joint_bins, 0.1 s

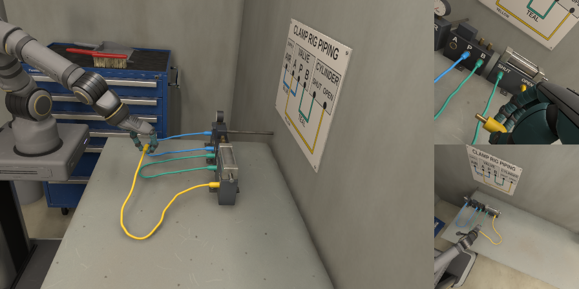R joints 114 25 83 112 2 32 -24, 442 -209 116, 9 20 -98, 98 -22 4, 9, tips 13 27 104, 20 49 105, 5 48 105. Torso joints 487. Base. Camera 540 -991 571, 11 87 -48, 99 -8 9

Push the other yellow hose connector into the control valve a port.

90 116 98 126 115 122 169 0 128 128 128 128 128 128 128 128 128 128 128 128 128
